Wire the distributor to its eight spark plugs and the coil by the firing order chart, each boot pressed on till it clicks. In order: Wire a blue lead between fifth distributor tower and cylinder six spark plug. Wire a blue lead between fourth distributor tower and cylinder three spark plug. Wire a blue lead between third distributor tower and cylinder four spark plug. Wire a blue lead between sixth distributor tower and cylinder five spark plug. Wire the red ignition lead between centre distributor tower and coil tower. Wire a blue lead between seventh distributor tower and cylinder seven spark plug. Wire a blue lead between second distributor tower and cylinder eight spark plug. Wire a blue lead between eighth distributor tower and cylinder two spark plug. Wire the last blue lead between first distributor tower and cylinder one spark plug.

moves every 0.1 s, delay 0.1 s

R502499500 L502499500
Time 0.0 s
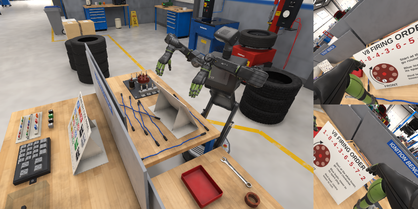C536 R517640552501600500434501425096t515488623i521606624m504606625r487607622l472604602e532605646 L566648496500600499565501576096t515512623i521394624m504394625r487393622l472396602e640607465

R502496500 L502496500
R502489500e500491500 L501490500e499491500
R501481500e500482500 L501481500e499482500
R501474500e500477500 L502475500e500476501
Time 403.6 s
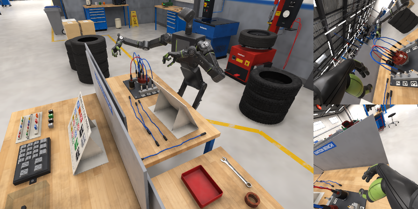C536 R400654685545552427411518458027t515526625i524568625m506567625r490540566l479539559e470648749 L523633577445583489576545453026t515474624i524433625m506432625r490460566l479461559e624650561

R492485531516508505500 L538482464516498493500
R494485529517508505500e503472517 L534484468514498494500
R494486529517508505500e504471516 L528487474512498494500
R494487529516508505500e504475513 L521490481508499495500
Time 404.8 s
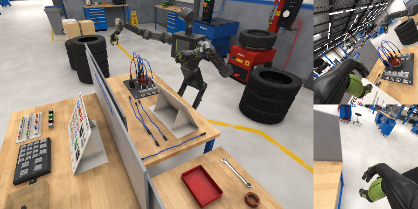C536 R387639726509596474401511504027t515526625i524568625m506567625r490540566l479539559e471624760 L545622558457589514585545471026t515474624i524433625m506432625r490460566l479461559e636641560

R494488528516508505500
R494489525514507504500
R495491521512506504500
R497493514509504503500
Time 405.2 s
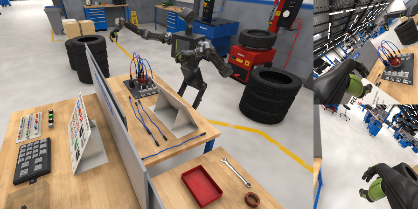C536 R383634739500600496401501517027t515526625i524568625m506567625r490540566l479539559e469624758 L545622558457589514584545471026t515474624i524433625m506432625r490460566l479461559e636641560

R499495509506502502500
R500497504503501501500
R501498502
hold
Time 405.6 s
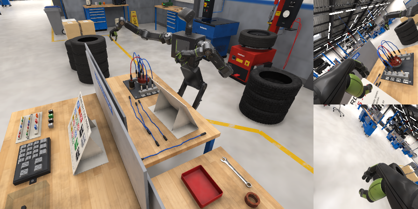C536 R381633744497600506402496521027t515526625i524568625m506567625r490540566l479539559e469624757 L545622558457589514585545471026t515474624i524433625m506432625r490460566l479461559e636641560

hold
R502498500
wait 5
L502500500
hold
hold
L502499500
B501502500
B502506501
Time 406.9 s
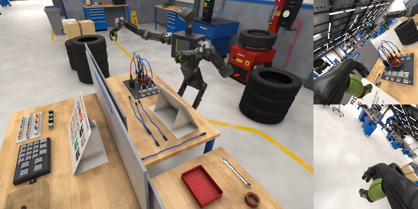C536 R381633744497600506402496521027t515526625i524568625m506567625r490540566l479539559e469624757 L545623558457589514584545471026t515474624i524433625m506432625r490460566l479461559e636642560

B505513503
L503500498 B508520505
B511528506
B513534507
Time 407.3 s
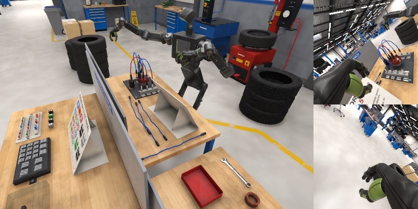C536 R382633740497600505402496520027t515526625i524568625m506567625r490540566l479539559e470624751 L547622555457589513585545471026t515474624i524433625m506432625r490460566l479461559e639642556

B515540509
B517545511
B519550511
B521555512
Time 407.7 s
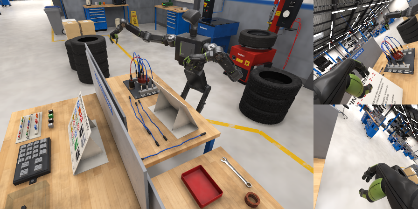C536 R389633716497600506402496517027t515526625i524568625m506567625r490540566l479539559e476624732 L559623536457589513585545474026t515474624i524433625m506432625r490460566l479461559e649642542

B522558513
B523562514
B524565514
B525567514
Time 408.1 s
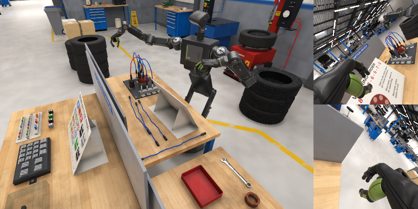C536 R398633684497600506401496514027t515526625i524568625m506567625r490540566l479539559e485624704 L575623511457589511586545477026t515474624i524433625m506432625r490460566l479461559e666642520

B525568515
B526568515
B526567515
B525567515
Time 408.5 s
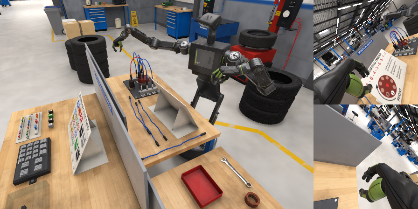C536 R411633648497600506401496509027t515526625i524568625m506567625r490540566l479539559e497624672 L595623482456589509587545481026t515474624i524433625m506432625r490460566l479461559e685642496

B524565515
B523563514
B522559513
B521555512
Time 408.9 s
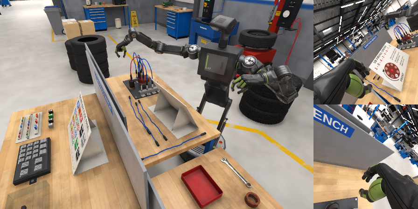C536 R425633613496600505400496505027t515526625i524568625m506567625r490540566l479539559e509623641 L616623456456589507588545485026t515474624i524433625m506432625r490460566l479461559e706641473

B520551511
B517545510
B515540509
B513534508
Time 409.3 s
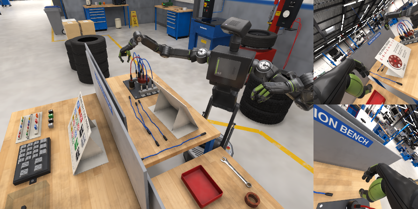C536 R438632586496600505400496502027t515526625i524568625m506567625r490540566l479539559e521623617 L634623435455589506588545488026t515474624i524433625m506432625r490460566l479461559e722641456

L500498503500500500500 B511528506
B508521505
B505514503
B503508502
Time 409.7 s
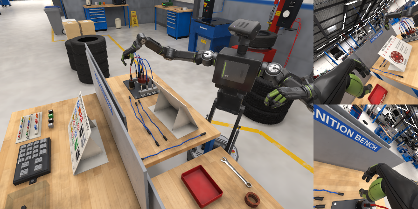C536 R445632571496600505400496500027t515526625i524568625m506567625r490540566l479539559e527623604 L644623424455589505589545490026t515474624i524433625m506432625r490460566l479461559e732641447

hold
hold
hold
hold
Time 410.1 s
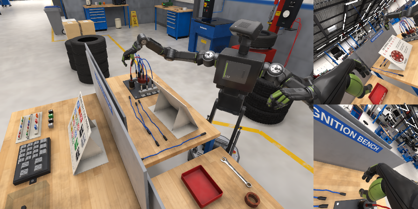C536 R446633569496600505400496499027t515526625i524568625m506567625r490540566l479539559e528623601 L646623423455589505589545490026t515474624i524433625m506432625r490460566l479461559e734642445

hold
hold
hold
hold
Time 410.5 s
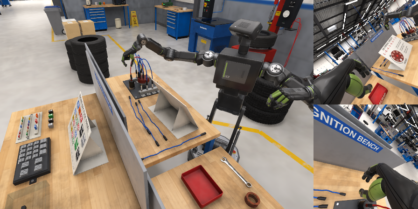C536 R446633569496600505400496499027t515526625i524568625m506567625r490540566l479539559e528624601 L645623423455589505589545490026t515474624i524433625m506432625r490460566l479461559e733642445

hold
R501512501
R501526501
R501538501
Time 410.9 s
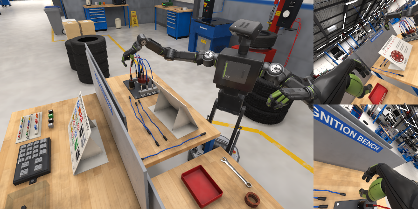C536 R445633569496600505400496499027t515526625i524568625m506567625r490540566l479539559e529623603 L645623423455589505589545490026t515474624i524433625m506432625r490460566l479461559e733642445

R500545501499500500500
R500550501
R500552501498501500500
R500554501
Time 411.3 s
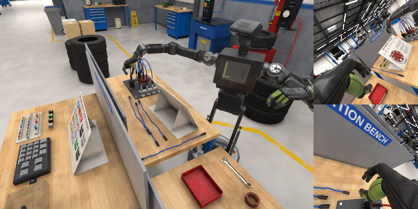C536 R445651570496600505400496499027t515526625i524568625m506567625r490540566l479539559e534613612 L645622423455589505589545490026t515474624i524433625m506432625r490460566l479461559e733642445

R499554501
R500553502499500500500
R500552502
R500550502
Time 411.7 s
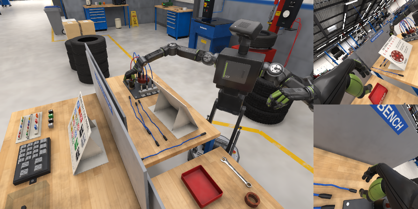C536 R444677571496600504400496500027t515526625i524568625m506567625r490540566l479539559e533616611 L645623423455589505589545490026t515474624i524433625m506432625r490460566l479461559e733642445

R500547501500501500500
R500539501
R500531501500500500500
R500520501
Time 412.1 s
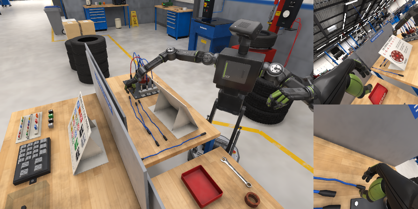C536 R444698571497600504400497501027t515526625i524568625m506567625r490540566l479539559e531625608 L645623423455589505589545490026t515474624i524433625m506432625r490460566l479461559e733642445

R501511501
R501504501
hold
hold
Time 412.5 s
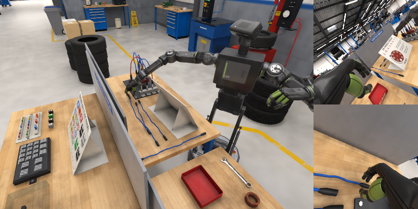C536 R443705572497600504400497501027t515526625i524568625m506567625r490540566l479539559e531629606 L645623423455589505589545490026t515474624i524433625m506432625r490460566l479461559e733642445

hold
R498501504499500499500
R494504507498501498500
R492507509497501498500
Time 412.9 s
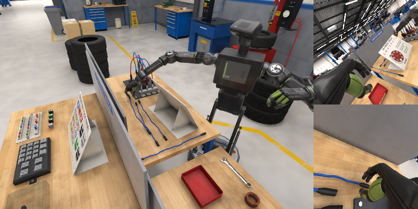C536 R443706573498600503400498501027t515526625i524568625m506567625r490540566l479539559e531630606 L645623423455589505589545490026t515474624i524433625m506432625r490460566l479461559e733642445

R493509508498500498500
R496509506499500499500
R499510503
R500510502
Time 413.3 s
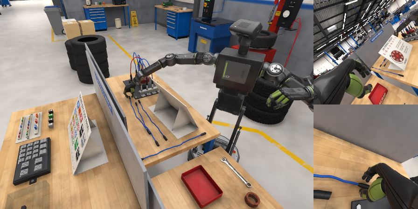C536 R440710575500600500400500501027t515526625i524568625m506567625r490540566l479539559e530635603 L645623423455589505589545490026t515474624i524433625m506432625r490460566l479461559e733642445

R501510500
R501507500
R501505500
hold
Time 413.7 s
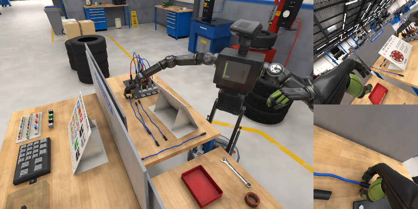C536 R440714576500600500400500502027t515526625i524568625m506567625r490540566l479539559e530638601 L645623423455589505589545490026t515474624i524433625m506432625r490460566l479461559e733642445

hold
hold
R501503501500500499500t500506500i500496500m500495500
R501502500
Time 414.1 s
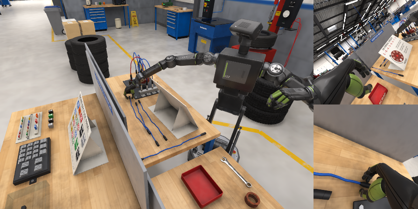C536 R440714576501600500400501501026t515526625i524567625m506567625r490540566l479539559e530638601 L646623423455589505589545490026t515474624i524433625m506432625r490460566l479461559e733642445

Rt500506500i500496500m500495500
Rt500508499i500495500m500494500
Rt500508499m500494500
Rt500505499i500495500m500499499
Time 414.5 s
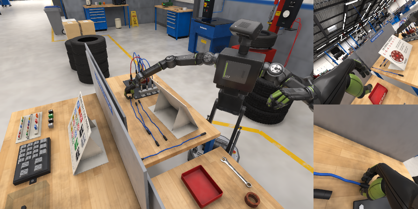C536 R440713575501600500400501502016t515530625i524561625m506561626r490540566l479539559e530639601 L646623423455589505589545490026t515474624i524433625m506432625r490460566l479461559e733642445

Rt500502499i500495500m500500499
Ri500495500
R501502501i500495500
Ri499497500
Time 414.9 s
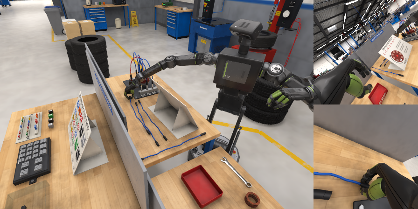C536 R440714575501600500400501501013t515531625i524556626m506561625r490540566l479539559e530639601 L646623423455589505589545490026t515474624i524433625m506432625r490460566l479461559e733642445

Rt501509498i499497499m500496499
Rt502517495i498495497m500493497r500500497l500501498
Rt503522492i498492496m500491496l501500497
Rt502521493r500500497l501500497
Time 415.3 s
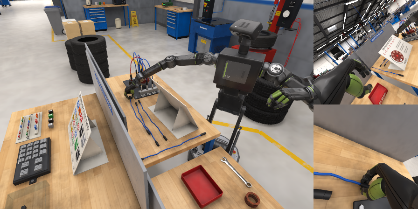C536 R440714576501600500400501502011t515532624i524555625m507560625r490540564l479539558e530639601 L646623423455589505589545490026t515474624i524433625m506432625r490460566l479461559e733642445

Ri498491497r500500497l501500497
Rr500500497
Rr500500497l500500498 L499499501501500500500
R501499501r500501497l500500498 L496499501503498501500
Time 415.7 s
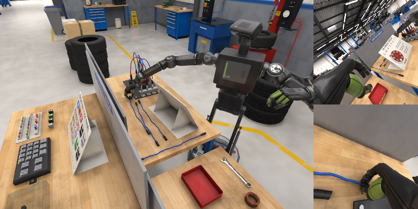C536 R440714576501600500400501502010t515533624i524555625m507560625r490540561l480539555e530639601 L646623423455589505589545490026t515474624i524433625m506432625r490460566l479461559e733642445

R501497501 L494498501505497502500
R501494501 L492498502506496503500
R501490501r499501498l500501499 L492498502507496503500
R502488500 L492498502508496504500
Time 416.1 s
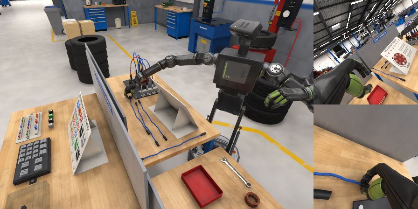C536 R440713576501600500400501501010t515533624i524555625m507560625r490541558l479539553e530638601 L642622423452587510588548498026t515474624i524433625m506432625r490460566l479461559e733642445

R503485497t502518494i498492497l500501499 L491498501509495504500
R504477492500499501500t501514496i499494498m499494498r500501499l500501499 L489499501510495504500
R506468486499497501500 L488498502510495504500
R509463480499495501500r500502499l500501499 L488498502510494504500
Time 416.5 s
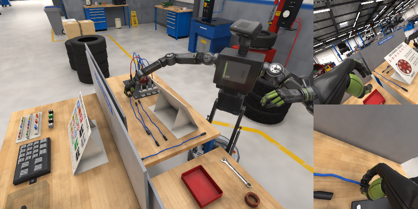C536 R440705573500600500400500500010t515533624i524555626m507560625r490542556l478541551e530634604 L636622424447583518585552510026t515474624i524433625m506432625r490460566l479461559e731644445

R511459474499494502500 L489498502510494504500
R512458469499494503500 L489499502510494505500
R513457466499493503500 L488498501510494505500
R514457465498492503500 L487498502510494504500
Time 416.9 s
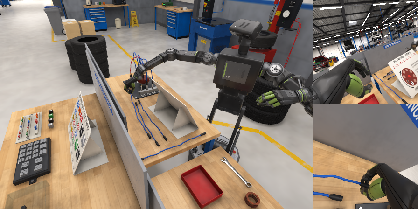C536 R444689561497600499400497492010t515533624i524555626m506560625r490543556l478542551e531625607 L631621425440576525579555526026t515474624i524433625m506432625r490460566l479461559e730647445

R514457465498492502500 L487498502510494504500
R514458465499492502500 L488499502510494505500
R514458464499492503500 L488499502510495505500
R515459465499493503500 L488498502510495504500
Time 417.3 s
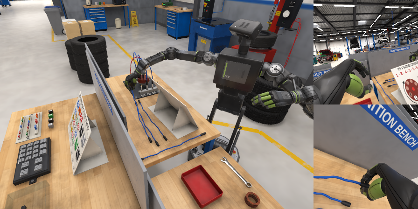C536 R450671546494600496402493480010t515533624i524555626m506560625r490543556l478542551e531623607 L624620426433567530573555541026t515474624i524433625m506432625r490460566l479461559e728649445

R514458465498493503500 L488498502511494504500
R514458465498492503500e491510480 L488498503510494505500
R514458465499492503500 L488498503510494505500
R514457465499493503500 L488498503510494504500
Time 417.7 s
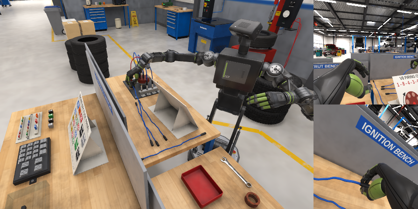C536 R455654530490599493405489470010t515533624i524555626m506560625r490543556l478542551e528627601 L618619427426558534566552555026t515474624i524433625m506432625r490460566l479461559e726651445

R514458465499493503500 L488498503510494504500
R514458465499492503500 L488499502511494505500
R514459465499492503500 L488498503511495505500
R515458465498493503500 L488499503510495504500
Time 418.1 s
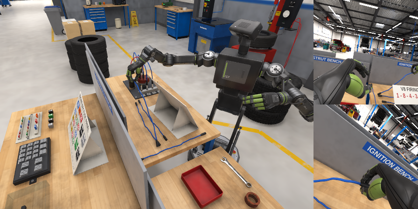C536 R459639517487599491409485461010t515533624i524555626m506560625r490543556l478542551e524630587 L612619427420549535558547566026t515474624i524433625m506432625r490460566l479461559e724652445

R515458465498493503500t502516495i498492497m499493497 L488498503510494504500
R515459467498493502500t502517494i498491496m499492496 L488498503510494504500
R516458468497493502500 L488498504510494504500
R518459472495494500500t501514496i498494497m500494498 L488499504511494504500
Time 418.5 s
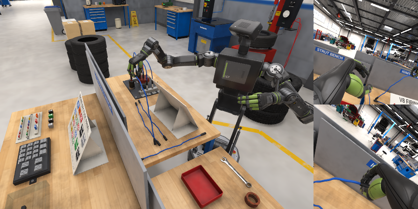C536 R466620499485598487415481451010t515533624i524555625m506560625r490543556l478542551e522626571 L605618428414537535548538579026t515474624i524433625m506432625r490460566l479461559e719656444

R521460476493495498500t501516495i498493497m500494498 L488499504511494504500
R524460481490496495500t502518494i498492497m500493497 L487499503510495504500
R527460486487497493500t502519493i498490496m500492496 L487498503510495504500
R529461490485498491500 L487498504510494505500
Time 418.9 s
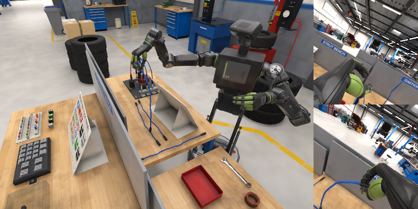C536 R475603489491596474418478448010t514533624i524555625m506560625r490543556l478542551e522619559 L599617429409526533539528587026t515474624i524433625m506432625r490460566l479461559e711662445

R530462491484498490500e502489492 L487498505510494505500
R531463492484498489500t502514496i499493498m499494498 L486499504510494504500
R531463492484498489500t502513496 L486498504510495503500
R531463491484499489500t502514496 L486498504509495503500
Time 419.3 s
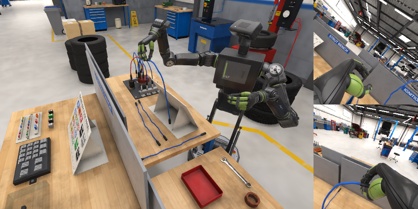C536 R486589484504589455416479450010t514533624i524555625m506560625r490543556l478542551e523614555 L593617430405516528531518593026t515474624i524433625m506432625r490460566l479461559e700669448

R531463491484499489500t502516495i498492497m500492497 L486499504509495504500e474508507
R531463492484498489500t503518494i498491496 L485499504508496503500e475507508
R532463492484498489500t503519493m500491496 L485499504506496503500e475506508
R532463491484498489500 L484499505505497502500e476505508
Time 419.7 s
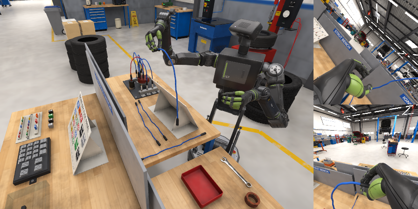C536 R500571479520572434413482454009t514533624i524554625m506560625r490543556l478542551e525611550 L585616432403507523523506597026t515474624i524433625m506432625r490460566l479461559e689673451

R531464491484498489500t502517494i497493497m500492497 L485499505504498501500
R531465491484498489500t502513496i498494498m500494498 L486498504503498501500
R528468492485499490500 L488500503
R524473493488499492500t503515495i498492497m499493497 L490500503501499501500
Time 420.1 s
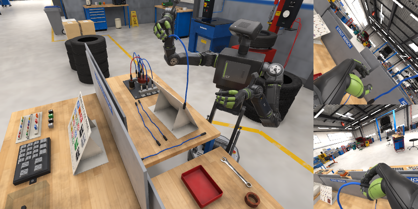C536 R513555474531551420411486456010t514533624i524555625m506560625r490543556l478542551e527608543 L578616433402504520520501598026t515474624i524433625m506432625r490460566l479461559e679674454

R519479495491499494500t503517495m499492497 L492499503
R514485496493499496500t501514495i499495498m500491496 L494499502
R509491498496500497500t501511496i499495498m500496499 L496499502
R505496499t500494503i501502501m501504503r500498505l501499504
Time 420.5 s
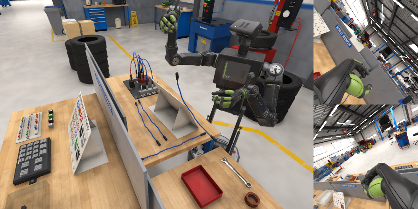C536 R520547471535538414410487457000t515543621i523551624m506553622r490543556l478542551e529606539 L575616434402504519519500598026t515474624i524433625m506432625r490460566l479461559e675675455

Rt500496503i501499501m500501503r500497510l501497509
Rt500499502m500499502l501498508
Rt500503501m500497501r500499505
Rt500502500i499499500m500499500
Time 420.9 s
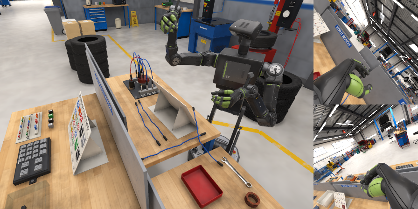C536 R520547471535537414410488458000t515540624i524551625m506553625r490540565l479539559e529606538 L574616434402504519519500598026t515474624i524433625m506432625r490460566l479461559e674675456

Rt501510496i498495498m500496498r500500499l500500499
Rt502517493i497491497m500492496r500500497l500500497
Rt502514494i498492497m500494497l501500497
Rt501504499i499497499m500499500r500500497l501501497
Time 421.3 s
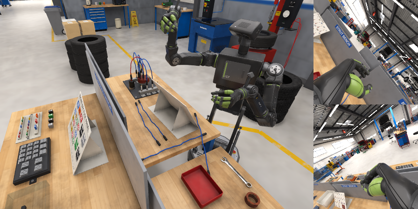C536 R520547471535537414410488458000t515543623i524550625m506551624r490540564l479539558e529606538 L574616434402504519519500598026t515474624i524433625m506432625r490460566l479461559e674675456

Rt500502499i500498499m499500500r500500497l501501498
Rt500502499i500499499m499500500r500500497l500500498
Rr500501498l500501498
Ri499498499l500501499 B499500499
Rr500501500 B494502491
